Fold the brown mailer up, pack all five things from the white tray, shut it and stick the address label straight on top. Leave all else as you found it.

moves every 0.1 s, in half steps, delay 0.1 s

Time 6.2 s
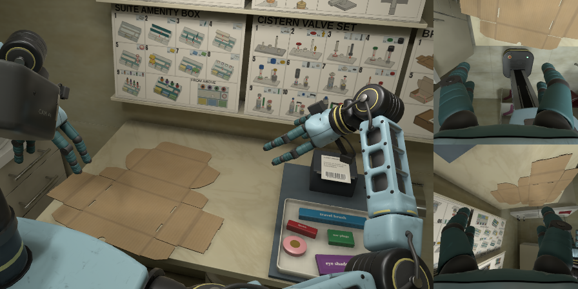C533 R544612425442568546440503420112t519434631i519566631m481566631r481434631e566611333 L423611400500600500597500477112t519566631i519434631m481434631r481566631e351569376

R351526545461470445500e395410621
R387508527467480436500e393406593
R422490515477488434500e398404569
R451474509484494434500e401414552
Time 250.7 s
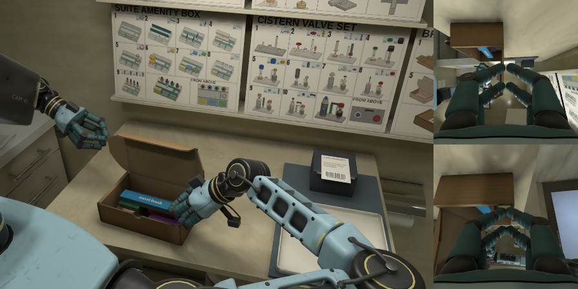C533 R486649402434571526463500407000t518494630i519507631m481507631r481494630e562608321 L429636456582551474533497594001t518509629i519491628m481491629r481508628e350597402

Lt500475484i500534474m500534473r500466474
Lt500476482i500533471m500534470r500466470
Lt500482488i500526480m500528479r500472478
Lt500487492i500519487m500520486r500480486
Lt500494497i500510494m500512493r500488493
Lt500499500i500501499m500503498r500497498
Lt500504502i500495503m500496502r500504502
hold
Rt500503499
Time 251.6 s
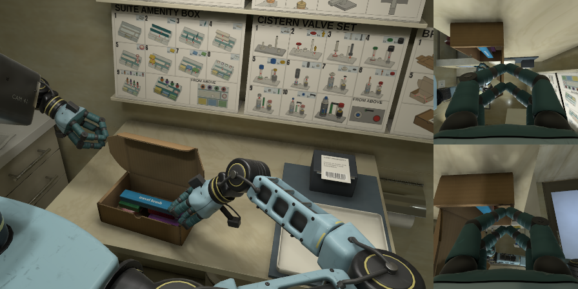C533 R486649402434571526463500407000t518494630i519507631m481507631r481494630e562608321 L429636456582551474533497594000t518507628i519493627m481493627r481507627e350597402

R500504503500498500500 L504498491498500499500t500488494i500517490m500517490r500483490
R500514510500494500500 L510500480496502499500t500476486i500532476m500532476r500468476
R501516513500492500500 L510500470493502500500t500475482i500534470m500535470r500465470
R500512507t500502499 L504502464t500481488i500527480m500528479r500472479
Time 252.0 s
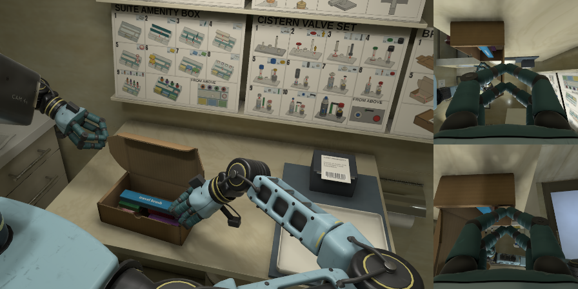C533 R486650403434571525464500407000t518494630i519507631m481507631r481494630e561608322 L430636455582551473533498594000t518505628i519495626m481495627r481505627e349597402

L500504456t500487492i500519487m500520486r500480486
Rr500504499 L500506446t500493497i500511494m500512493r500488493
L509506440t500500501i500502499m500503499r500497499
L523504435t500504503i500495503m500496503r500504503
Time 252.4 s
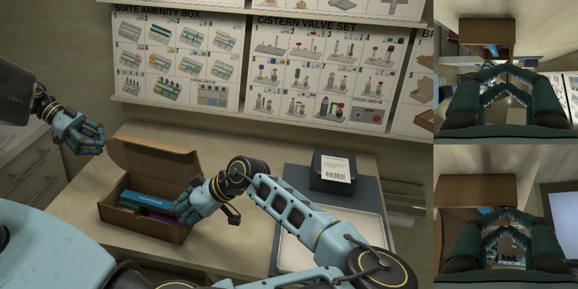C533 R486650403433571523466499406000t518495630i519508630m481507631r481494630e561609324 L430636447582550472533500594000t518505627i519495626m481495627r481505626e345597399

Rt500507497i500488495m500488494r500511494 L539502439
Rt500518490i500472483m500472482r500527482 L552500449t500502501
Rt500527481i500460468m500460467r500538467 L559500463t500497499i500503499m500504499r500496499
Rt500526481i500459466m500460465r500539466 L560500475t500495498i500506498m500507498r500494498
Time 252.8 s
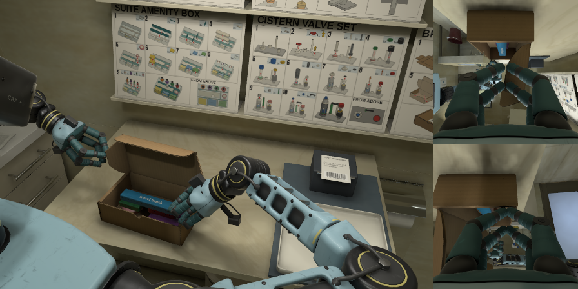C533 R486650403433571523466499406000t518497629i519508630m481506630r481496630e561609324 L435637437582550472533500594002t518509630i519491629m481491629r481508629e341597396

Ri500459466 L549500484t500494498i500508497m500508497r500492497
Rt501525482 L529498491t500494498i500508497m500508497r500492497
R502510501i500458466m500460465 L499498494t500499501i500501501m500501500r500499501
L467500498i500500501r500500501
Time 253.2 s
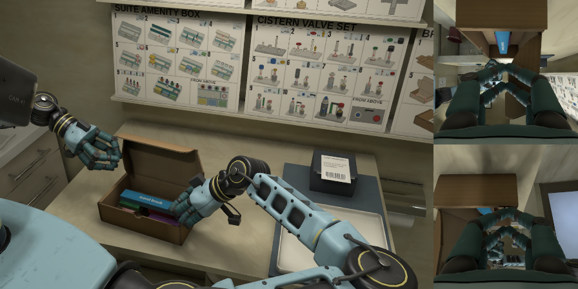C533 R486650403433571523466499406000t518499628i519508630m481506630r481497629e561609324 L443637434582550471533500594000t518506629i519494628m481494629r481506628e343597398

Rt500520486i500464474m500466473r500533474 L438502504e470502476
Rt500515491i500472482m500473482r500525482 L415502518t500499499e467498471
R510498500t500509495i500480489m500482489r500517489 L421498537503512502500t500501500i500499500m500499500r500501500e497496498
R524476498t500502499i500490496m500491495r500508496 L449494560507532507500t500510501i500491501m500490501r500510501
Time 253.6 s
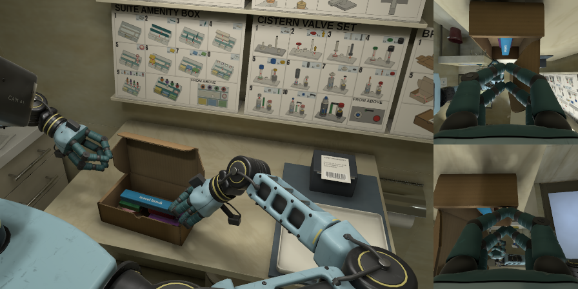C533 R486650403433571523466499406000t519498628i519508630m481506630r481497629e561609324 L434637435582550471533500594000t518506630i519492630m481493630r481507629e339597394

R550456496t500497501i500498499m500499499r500500499 L480488572512550511500t500520502i500481502m500481502r500520502
R574442497m500499499r500500499 L500484574515558513500t500520500i500480501m500480501r500521501
R591444507503492502500t500497501i500500499m500501500r500498500 L519484559513552512500i500487500r500514500
R593450528505478506500t500489501i500509501m500509500r500489501 L543486536509536509500t500505499m500494500r500506500
